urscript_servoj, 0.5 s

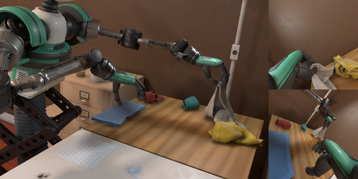R joints 58 64 -56 140 41 -56 41, 454 -80 293, 22 15 -96, 79 56 26, 60, tips 15 9 125, 21 84 125, 4 84 125, -12 85 121, -28 87 109. L joints 89 28 -75 74 28 -44 53, 778 84 348, 48 -7 -87, -86 16 -49, 0, tips 17 -43 122, 20 -59 125, 4 -56 125, -13 -53 122, -27 -54 109. Torso joints 166. Base. Camera 694 -1023 670, -22 92 -33, 97 25 7
servoj([1.0174, 1.1161, -0.9759, 2.4369, 0.7129, -0.9790, 0.7144]) # right
rq_move(95) # right
set_thumb([0.015, 0.009, 0.125]) # right
set_index([0.021, 0.084, 0.125]) # right
set_middle([0.004, 0.084, 0.125]) # right
set_ring([-0.012, 0.085, 0.121]) # right
set_little([-0.028, 0.087, 0.109]) # right
servoj([1.5544, 0.4915, -1.3009, 1.2907, 0.4896, -0.7638, 0.9218]) # left
rq_move(255) # left
set_thumb([0.017, -0.043, 0.122]) # left
set_index([0.020, -0.059, 0.125]) # left
set_middle([0.004, -0.056, 0.125]) # left
set_ring([-0.013, -0.053, 0.122]) # left
set_little([-0.027, -0.054, 0.109]) # left
set_torso([0.166])
set_base([0.000, 0.000, 0.0000])

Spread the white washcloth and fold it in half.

set_thumb([0.015, 0.009, 0.124]) # right
set_little([-0.027, 0.087, 0.109]) # right
servoj([1.5813, 0.4976, -1.2947, 1.2818, 0.5756, -0.7611, 0.8516]) # left
set_thumb([0.017, -0.056, 0.116]) # left
set_index([0.020, -0.047, 0.121]) # left
set_middle([0.004, -0.052, 0.123]) # left
set_base([0.000, 0.000, -0.0001])
